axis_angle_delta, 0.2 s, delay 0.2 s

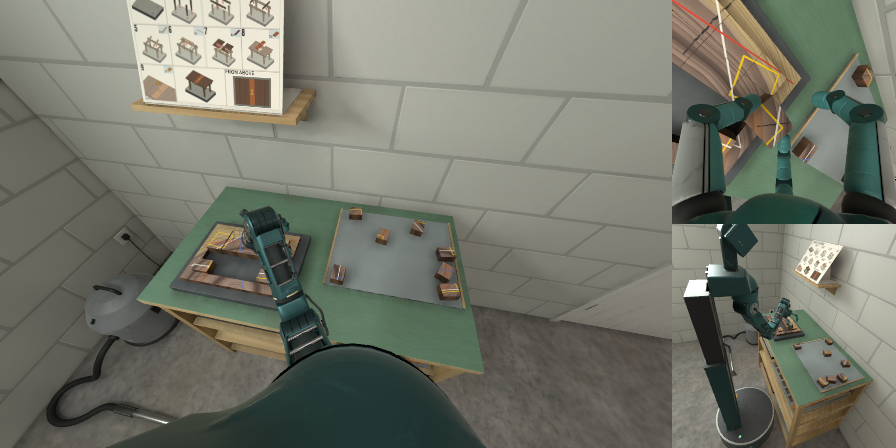R 501 281 137, 51 -13 -85, 23 -93 28, 66, tips 0 -39 152, 39 23 152, -34 20 153. Base. Camera 106 16 733, 64 13 -76, 20 -98 0

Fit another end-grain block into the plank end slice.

position: -3.6 3.2 -1.3; rotation: 0.10 -0.10 0.99 13.9; gripper: 5.1; thumb: 0.0 0.8 -0.2; index: 0.0 0.0 0.0; middle: 1.0 -0.6 -0.2
base: 0.0 0.0 0.0
